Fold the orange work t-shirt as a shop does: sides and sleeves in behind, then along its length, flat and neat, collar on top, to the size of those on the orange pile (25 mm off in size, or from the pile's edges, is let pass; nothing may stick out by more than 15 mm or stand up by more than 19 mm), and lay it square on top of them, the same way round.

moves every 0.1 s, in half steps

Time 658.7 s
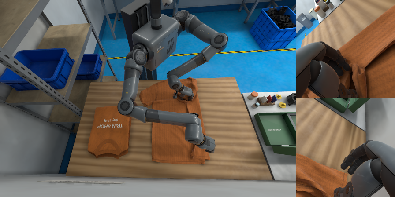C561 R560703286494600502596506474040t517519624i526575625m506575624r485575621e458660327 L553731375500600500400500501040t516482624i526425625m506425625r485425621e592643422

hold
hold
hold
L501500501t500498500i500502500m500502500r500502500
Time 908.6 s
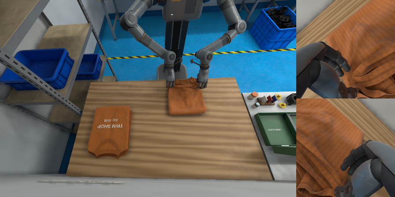C561 R525723406500600503499503400034t517522624i526571624m506572624r485572621e457620456 L581723402500600504501496600034t517478624i526428624m506428624r485428621e648665485

hold
hold
hold
hold
R500502500
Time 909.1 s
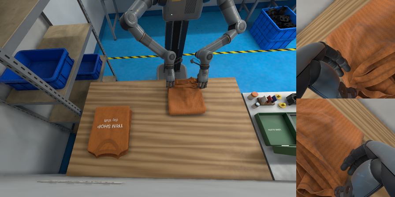C561 R525722406500600503499503400034t517522624i526571624m506572624r485572621e457620456 L581723402500600504501496600034t517478624i526428624m506428624r485428621e648665485

hold
R500500497501500501500 L500500497
R502500490504500502500 L495500491503500500500
R503502486506502500500 L492502488506502500500
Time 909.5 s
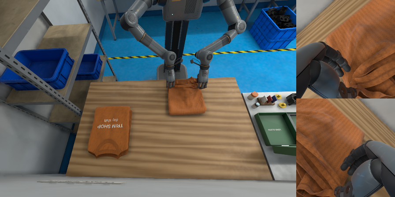C561 R526723406500600504499504400034t517522624i526571624m506572624r485572621e458620456 L580723401500600504501496600034t517478624i526428624m506428624r485428621e647665484

R505504485506502500500 L492504486508502500500
R506504489506500500500 L493504490507500499500
R506506492506500500500 L492504494504500499500
R504510499 L494510500503500500500
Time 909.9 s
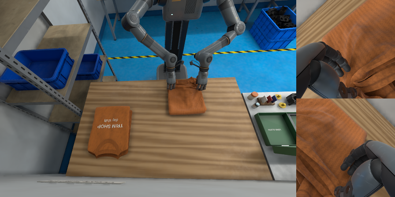C561 R527724403500600509499509400034t517522624i526571624m506572624r485572621e460620454 L578724399500600510501490600034t517478624i526428624m506428624r485428621e644665481

R504516507 L494516505
R504516513500500500500 L495516513
R502510520 L498510521
R500502527 L500502527
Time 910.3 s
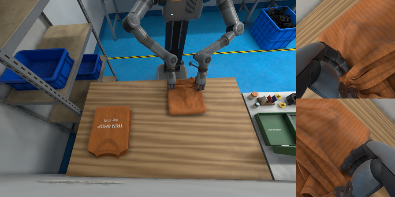C561 R528727405500600510499510400034t517522624i526571624m506572624r485572621e461623454 L578727401500600510501490599034t517478624i526428624m506428624r485428621e644667482

R499500531e494496503 L503500530
R500500533 L503500530
R500502533 L504502531
R499504531 L504502531
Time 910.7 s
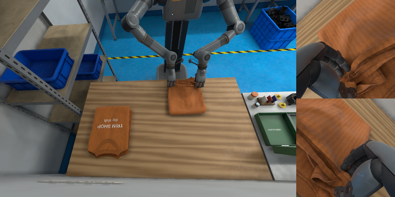C561 R528727411500600510499510400034t517522624i526572624m506572624r485572621e459622455 L578727407500600510501490600034t517478624i526428624m506428624r485428621e647667487

R499504531 L503504530
R499502531 L501504531
R499502534 L503502533e515496516
R497498530 L503498530
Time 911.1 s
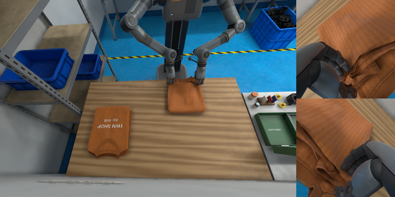C561 R527727419500600510499510400034t517522624i526572624m506572624r485572621e456624457 L579728415500600510501490600034t517478624i526428624m506428624r485428621e650667491

R496490517 L502494520
R497482506 L502488509
R499480499 L504482502
R500484494e499482499 L503480497
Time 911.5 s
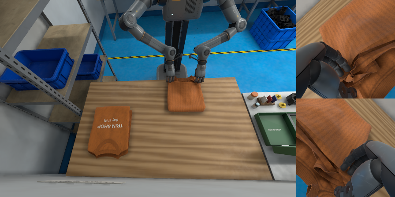C561 R527724421500600510499510400034t517522624i526572624m506572624r485572621e455622458 L579725417500600510501490600034t517478624i526428624m506428624r485428621e652666492

R498486489497500500500e503486497 L500482492499500501500
R498486486 L502486487497500500500
R498490486497500500500 L501490486496500498500
R498494483494500500500 L501494486494500500500
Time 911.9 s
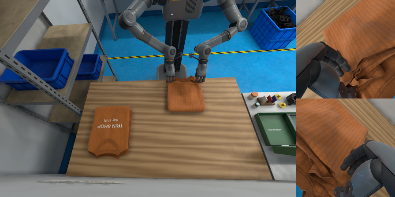C561 R526722419500600508499508400034t517522624i526572624m506572624r485572621e455619457 L580722415500600508501492600034t517478624i526428624m506428624r485428621e652665491

R499496482494500500500 L501496486494500500500
R499498487 L500498489
L500498494499500501500
hold
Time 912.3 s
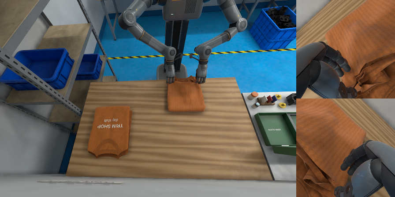C561 R526721416500600506499506400034t517522624i526572624m506572624r485572621e455620457 L580721413500600505501495600034t517478624i526428624m506428624r485428621e651665491

hold
hold
R500506500 L500506500
R500512500 L500514503501500499500
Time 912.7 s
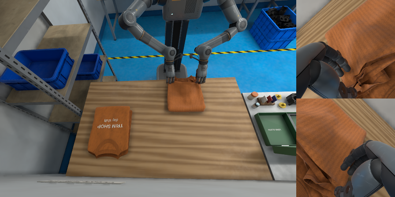C561 R526722416500600505499505400034t517522624i526572624m506572624r485572621e455620457 L580722413500600505501495600034t517478624i526428624m506428624r485428621e651665491

R500516503503500500500 L500518503504500499500
R500518503504500499500 L501518501
R500520503504500499500 L501518501503500500500
R499518501503500500500 L500520503506500500500
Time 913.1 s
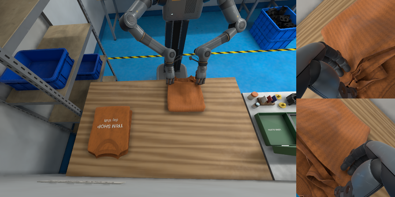C561 R526726416500600508499508400034t517522624i526572624m506572624r485572621e455622457 L580726413501600508501492600034t517478624i526428624m506428624r485428621e650666491

R499516501503500500500 L500518503
R500514503503500500500 L500514500503500500500
L501508501
R500502500
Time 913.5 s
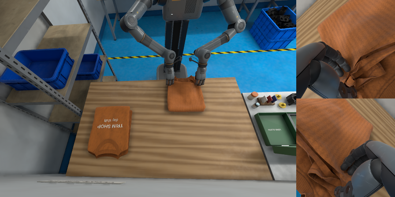C561 R526728417500600510499510400034t517522624i526572624m506572624r485572621e456624457 L580729414500599511501489599034t517478624i526428624m506428624r485428621e649667491

hold
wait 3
R500500500503498500500
R499502499 L499500499
R499502499 L499502499
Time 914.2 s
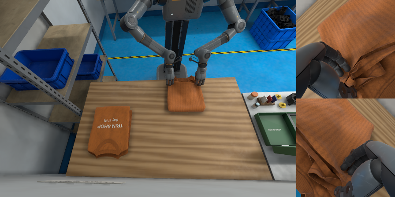C561 R526729417500599511499511401034t517522624i526572624m506572624r485572621e456624457 L580729414500599510501490599034t517478624i526428624m506428624r485428621e649667491

R499502501 L500502500
hold
R500502503 L501502501
R500504506 L500502506
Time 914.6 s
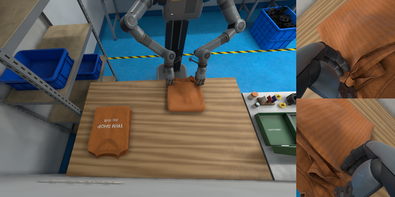C561 R526729417500599511499511401034t517522624i526572624m506572624r485572621e456624457 L580729414500599510501490599034t517478624i526428624m506428624r485428621e649667491

R501504510m500500501 L501502510
R501502516 L499502514
R501502518 L501502518
R499504520m500499500 L500502521
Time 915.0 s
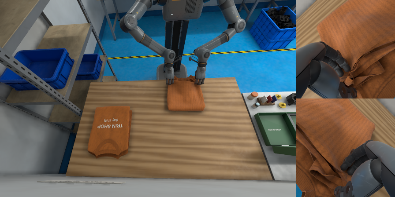C561 R526730420500599511499511401034t517521624i526572624m506573625r485572621e455625458 L580730416500599510501490599034t517478624i526428624m506428624r485428621e650667493

R500504521 L500502521
R500502521 L502502520
R499502520i500500501 L502504520i500501501
R499502520 L499502520m500501500
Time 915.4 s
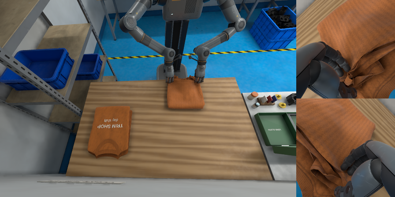C561 R526730424500599511500511401034t517521624i526572625m506572625r485572621e454626459 L580730421500599510501490599034t517478624i526427625m506427624r485428621e652668496

R501500518 L499500517
R501500513m500499499 L501502513
R500502508 L500502508
Ri500500499 Li500501499
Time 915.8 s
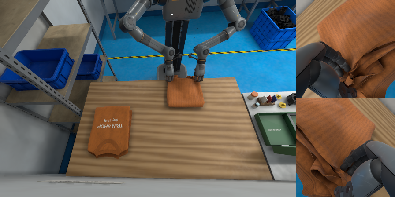C561 R526730427500599511499511401034t517521624i526572625m506572624r485572621e453627459 L580730424500599510501490599033t517478624i526428625m506428624r485428621e652668497

hold
hold
hold
Rm500500501
Rm500501501
hold
Lm500499501
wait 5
Lm500500499
Ri500499501m500501500 Li500500501
hold
hold
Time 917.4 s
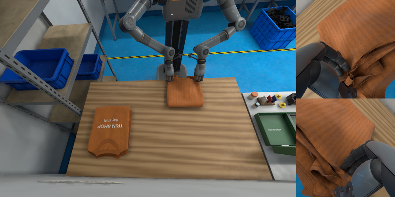C561 R526730427500599511499511401034t517521624i526572625m506572625r485572621e453627459 L580730424501599510501490599033t517478624i526428625m506428624r485428621e652668497

Li500500499
hold
Ri500500499
Lm500500501
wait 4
Lm500499500
hold
hold
hold
Li500501501
Ri500499500
Rm500500499
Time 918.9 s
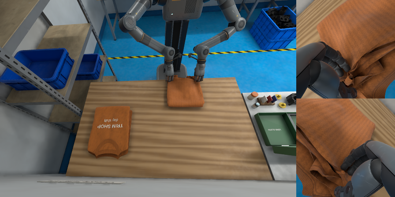C561 R526730427500599511499511401034t517521624i526572624m506572625r485572621e453627459 L580730424501599510501490599034t517478624i526428625m506428625r485428621e652668497

Rm500500499
Rt500499500i500501500m500501500r500501500 Lm500500499
R500496503497500500500t500497500i500504500m500504501r500503500 L501496504497498500500t500503500i500498500m500497500r500498500
R498488504492502500500t500498500i500502500m500503501r500501500 L504488510493498501500t500500499i500500499m500499500r500501500
R496484504489502500500t500494500i501507500m500508501r500505500 L507484513490500501500t500505499i501494499m500495500r500495500
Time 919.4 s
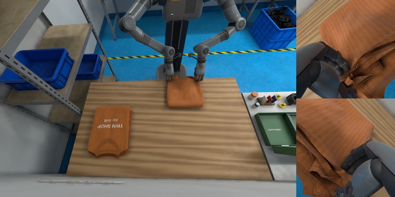C561 R526729427500600508499508400039t517520624i526574625m506575624r485574621e453627460 L581729425500600508501492600036t517479624i526427625m506426625r485427621e653668499

R496484504486500499500t500499500i500501500m500502500r500501500 L505484514490500501500t500501500i500498499m500501500r500499500
R498490507483500499500t500494500i501505500m500505500r499506500 L502488514487500501500t500506500i501494500m500496500r499494500
R498496510480500499500t500499500i500501500m500499500r500501500 L502494517482500501500t500502500i500499500m500499500r500498500
R499502514479500500500t500493500i501506500m500505500r499506500 L502500517479500500500t500507500i501494500m500493500r499493500
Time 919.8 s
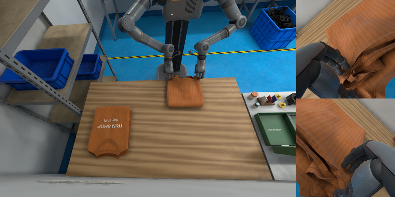C561 R525727428500600495499495400048t517515624i526579625m506579625r485579621e450629462 L581727428500600497501503600044t517483623i526422625m506423624r485422621e656667505

R499504517476500500500t500499500i500501500m500500499r500501500e506528503 L501502518476498500500t500501500i500500501m500499500r500499500
R501504518473500500500t500494500i500505500m500505500r499506500e508532503 L501504518473498500500t500506500i500495500m500494500r500495500
R500506521470500500500t500499500i500501500m500501500r500501500e508538506 L499506520470500500500t500501500i500499500m500499500r500500499
R500508521467500500500t500494500i501506500m500506500r499506500 L499508520469500501500t500506500i501494500m500494500r499494500
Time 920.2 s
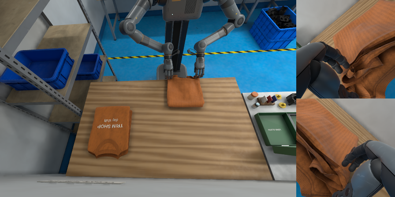C561 R525727432500597475499475403056t517511624i527583625m506583625r484583621e452636463 L581727431500597477501523597053t517488623i527418625m506418625r484418621e656669514

R502510523467500500500t500499500i500501500m500501500r500501500 L502510520466500501500t500501500i500499500m500499500r500499500
R502510520467500500500t500494500i500505500m500506500r499506500e511554517 L501510518466500501500t500506500i500495500m500494500r499494500e497506532
R501510518467500500500t500499500i500501500m500501500r500501500e509558524 L501510516466500501500t500501500i500499500m500499500r500499500e495506524
R501512516467500500500t500494500i501506500m500506500r499506500e509560530 L501512513466498501500t500506500i501494500m500494500r499494500e492508518
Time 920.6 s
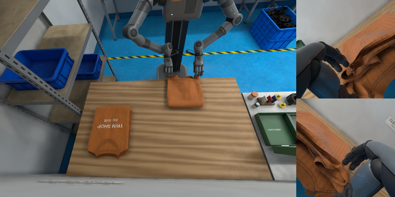C561 R525729435500589454499454411063t517507624i527586625m506587625r484587621e454648467 L581729434499590456501544590060t517492624i527415625m506414625r484414621e655671522

R501514513467500500500t500499500i500501500m500501500r500501500e508560536 L499514514467498500500t500501500i500499500m500499500r500499500
R501516513469500499500t500495500i500504500m500504500r500504500e510558537 L499516514467500500500t500506500i500495500m500495500r500495500
R501516513470500500500t500497500e511554539 L500516511467500500500
R501518510470500500500e514552539 L500516508469500501500
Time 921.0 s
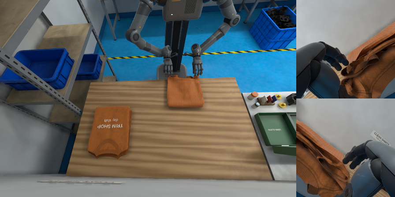C561 R525732437500575434499434425070t517503624i528590625m506590625r484590621e456661475 L582732437500576435500565576069t517496624i527411625m506410625r484410621e652673523

R500516506470500500500e515548537 L500516506470500500500t500501500
R500516503472500499500e515542537 L498516504473500500500
R500514503475500499500i500499500m500499500r500499500e517538536 L500514503473500500500t500499500r500501500
R500514503476500500500t500503500i500498500e517536536 L500514503476500500500i500501500
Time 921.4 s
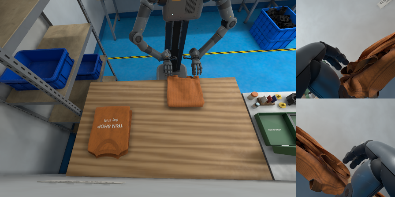C561 R525735438499557418499418443073t516502624i528591625m506591625r483592621e460670483 L582735437499557418500582557073t517498624i528409625m506409625r483409621e647677521

R501512501479500500500t500499500i500499500e517532533 L499514501479500500500i500500499m500501500
R500510500482500501500t500502500i500499500m500499500r500499500e517526528 L500512500480500499500t500497500i500501500r500504500
R500510500483500499500t501500500e519522523 L500510500483500499500t500499500r500501500
R500508500489500500500t500501500e514514515 L499506499490500501500
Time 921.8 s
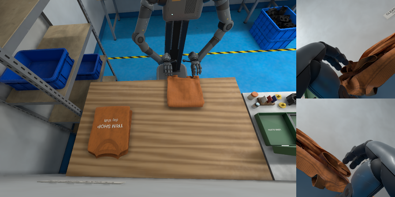C561 R525737438499545411499411455071t517503624i528590625m506590625r483591621e464676490 L581737437499545411500589545070t517496624i528409625m506409625r484411621e642681518

L501502499496500501500
Lr500499500
L500500500
hold
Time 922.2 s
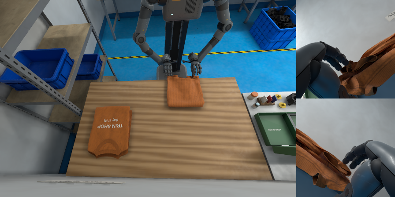C561 R525737438499542409499409458070t517503624i527590625m506590625r484590621e464677490 L581737437499542409500591542070t517496624i528410625m506409625r484410621e641681518

R500502492 L496508490
R502502479e500506508 L494516476501500499500
R504502472499500501500e500506508 L494514467
R501500472e503500497 L494506464
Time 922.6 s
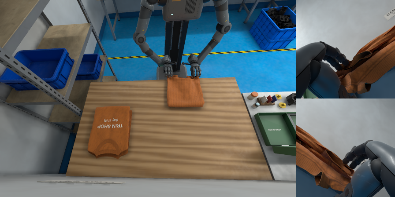C561 R525738433499542409500409458070t517503624i527590625m506590625r484590621e464678491 L580740432499543410500590543070t517496624i528410625m506409625r484410621e639682515

R501494477 L497498473
R499490490 L499490487
R500484503 L500484503
R500478508i500499500m500499500r500499500 L501478510t500499500m500501500r500501500
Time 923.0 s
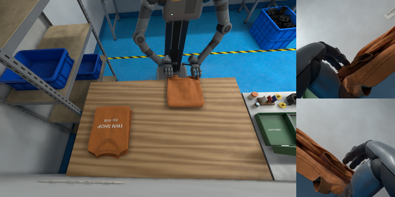C561 R526735432499542409500409458070t517503624i527590625m506590625r484590621e464677490 L580737430499543410500590543070t517496624i528410625m506409625r484410621e639682514

R500474511t500502500i500498500r500495500 L500472511t500497500r500504500
R500472508t501512500i499493500m500496500r501494500 L500470511t500487500i500506500m500504500r500505500
R500472506t500499500i500499500m500499500r500499500 L501470510t501473498i499514500m500508500
R500472503t500502500i500498500m500496500r500499500 L501470507t500501500i500499500m500501500r500501500
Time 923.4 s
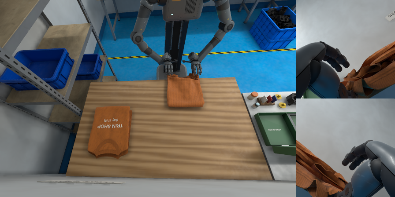C561 R525729434499542409500409458063t517508624i527586625m506588625r484586621e460674490 L580731432499543410500590543045t517479623i527419625m506415625r484415621e643680516

R500472500t500503500i500497500m500498500r500495500 L501468501t500507500i500500499m500502500r500501500
R500472497t500499500i500499500m500499500r500498500 L501466499t500509500i500501499m500503500r500504500
R499478493t500503500i500497500m500496500r500497500 L502474493t500502500i500504500m500504500r500503500
R499488487t500507500i500496500m500497500r500496500 L499484487m500501500r500501500
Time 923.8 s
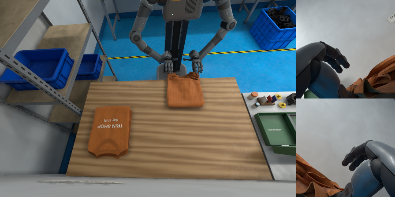C561 R525724432499542409500409458058t517509624i527583625m506584625r484583621e457672489 L580724431499543410500590543054t517489624i527418625m506418625r484418621e647678517

R499496482t500498500i500499500m500499500r500499500 L498494480t500499500i500501500m500501500r500504500
R500502479t500502500i500497500m500496500r500497500 L500502476t500492500i500504500m500502500r501506500
R500508479t500503500m500499500r500496500 L500508476t500497500i500503500m500503500r500503500
R501510480t501517498i499491499m500496499 L500510479t500492500i500505500m500503500r500504500
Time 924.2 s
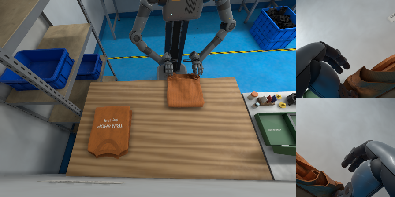C561 R525724428499542409500409458051t517513624i527580625m506581625r485578621e458671487 L580725426499543410500590543047t517484624i526421625m506420625r485422621e646678514

R500508479t500501500i500498500m500497500r500499500e509498489 L500508479t500501500i500501500m500501500r500501500
R500504479t500504499i500497500m500497500r500498500e508496488 L500504479t500501500m500502500r500499500
R501502486t499495500i500502500r500501500 L499502484r500499500
Rt499497500 Lt500502500r500499500
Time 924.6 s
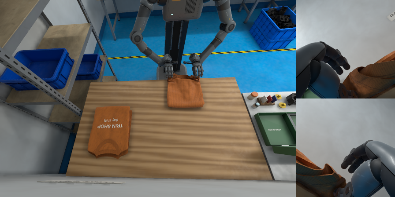C561 R525725424499542409500409458043t517518623i526577624m506578624r485577621e459671485 L580726422499543410500590543045t517484624i526422625m506422625r485422621e644679512

Rt499495500i500502500
R500500500 L500500500
Rt500498500 Lt499501500
hold
Lt499501500
Lt500502500i500499500m500499500r500499500
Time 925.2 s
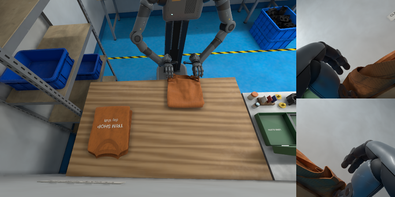C561 R525725424499542409500409458048t517514623i526578624m506578624r485578621e459671485 L580726422499543410500590543046t517485624i526422625m506422625r485422621e644679512

R500500497510500499500t500501500 L500498497507500499500
R499502490523500498500 L500498492520500498500t500502500i500499500r500499500
R499502487530500500500t500502500 L502500487531500499500t500503500i500498500m500498500r500498500
R500500489531500501500 L502498487534500499500m500499500
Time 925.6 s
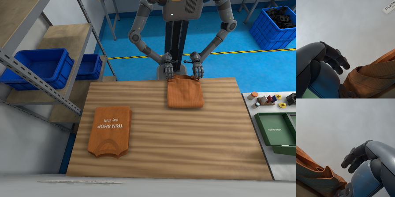C561 R525726423499552414499414448047t517514623i526578624m506578624r485578621e456668485 L580726421499552414501586552048t517486624i526421625m506421625r485421621e647677513

R499500490531500501500 L501498486535500500500t499504500i500498500m500498500r500498500
R499502490533500500500e478474491 L501500486535500500500
R499502490531500499500 L499502487537500499500i500498500r500498500
R499502490531500499500 L499502487537502499500i500499500m500499500r500499500
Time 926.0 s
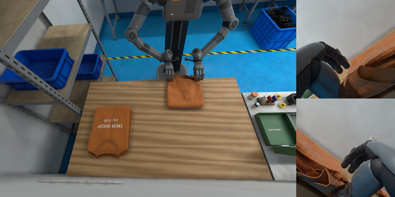C561 R525727421499573432499432427046t517515623i526578624m506578624r485578621e451663484 L580727419500576435501565576054t516490624i527419625m506419625r484419621e649676516

R499504490533500500500t500501500 L499502487535502500500
R500502489533500500500i500499500m500499500r500499500 L500506489535500500500t500499500
R499504490531500501500t500504500i500498500r500495500 L500506489534500499500t501498500e502496476
R499506490530500500500t500501500i500499500r500499500e491478484 L500506492533500497500i500501500m500501500r500501500e504494469
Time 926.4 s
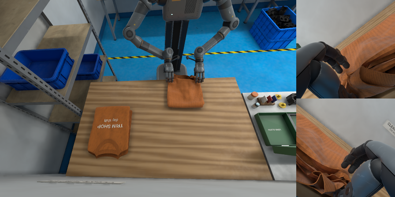C561 R525728420499587451499451413045t517516623i526577624m506577624r485577621e447659482 L580729417499590457501543590055t516490624i527419625m506418625r484418621e650675513

R500506494528500498500t500503500i500499500r500496500 L499508496528500498500t501498500r500505500
R502504496524500500500t500501500m500499500r500500499 L499506499523500501500t500491500i500505500m500503500r501506500
R500502497517500501500t500505500i500497500r500496500 L499504501513500499500t500497500i500503500m500503500r500502500
R500502500511500500500t501514498i499492499m500496499 L501502504t500491499i500505499m500503499r500504500
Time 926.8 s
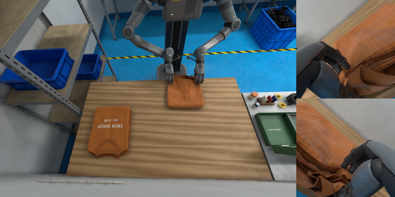C561 R525730419500595468499468405041t517519623i526576625m506577624r485574621e446655480 L580730417500596473502527596046t517484624i526422625m506421625r485423621e650674508

R498502504503500500500t502527493i499485497m500492498r500497500 L501500507497500500500t502476495i499514498m500509498r500505500
R500500506497500500500t503533488i498481495m500488497r500496500 L501500507493500501500t503462488i498522495m500513497
R500500506494500500500t502523491i499485496m500490498r500495500 L501500507493500501500t504465486i498521494m500514497r500505500
R500502506494500500500t501508498i499492499m500494500r501494500 L501502507494500500500t502480492i499514496m500511498r501507500
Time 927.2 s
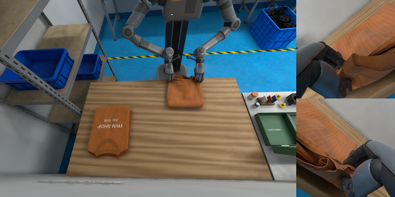C561 R525730420500595468498468405007t518543618i525564622m506567622r485570621e446656480 L580730418500595470502530595009t518459618i525437622m506431622r485428621e650674511

R500502506494500500500t501503500i499493499r500495500 L500502506493500501500t501491497i499510498m500507499r501508500
R501500507493500501500t500500501i500495499r500495500 L501502507493500501500t500497500i499507499m500505500r501507500
R501500507492500500500t500498501i500496499m500497500r500496500 L501502507492498500500m500505500r500505500
R500502506493500501500t500496502i500498500m500498500r500497500 L501502507492498500500t500500501i500505499m500504500r500504500
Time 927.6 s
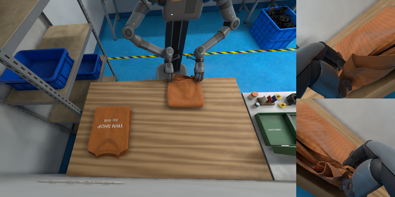C561 R525730421500593463499463407008t518540620i525563623m506565623r486563621e446657482 L580730419500593464501536593008t518461620i525437623m506435623r486437621e650675513

Rt500495502i500499500m500499500r500498500 L500502506494500500500t500502501i500503500m500502500r500503500
Rt500495502i500500501m500500501 Lt500504502i500502501r500503500
R500500500t500495502r500499500 Lt499504501i500501500m500501500
Ri500501500r500499500 L500500500t499503501
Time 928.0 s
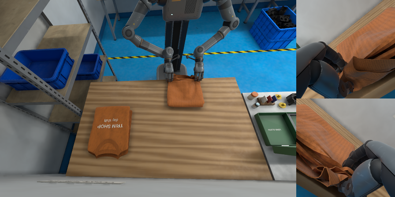C561 R525730422499592462499461408014t517534622i525563624m506565624r486561621e446658482 L580730420500592461501539592013t518466622i525437624m506436624r486440621e650675514

R500500500499500499500i500499500m500499500r500498500 Lt500502501r500501500
Lt500502501i500500501
Ri500500501 Li500499501
Lt500501500
Rm500499500r500499500 Lm500501501r500501500
Ri500499500
hold
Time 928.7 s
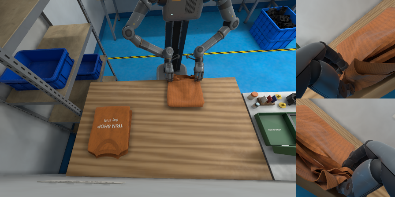C561 R525730422500592461499461408015t517531623i525563625m506564625r486557621e446658482 L580730420500592461501539592016t517470623i525437625m506437625r486442621e650675514

hold
Li500501500
Rm500499500
hold
hold
hold
hold
Rr500499500
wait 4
R500502503t500504499i500498499m500498499 Lt500496499i500502499m500501499
Rt500509498i500495498m500497499 L500502503t501488497i499507498m500503498
R500502506t501518495i499490497m500494498 L500502506t502476492i499513495m500507497
Rt503526489i499485495m500492497 L500502506501500501500t504466484i498519492m500510496
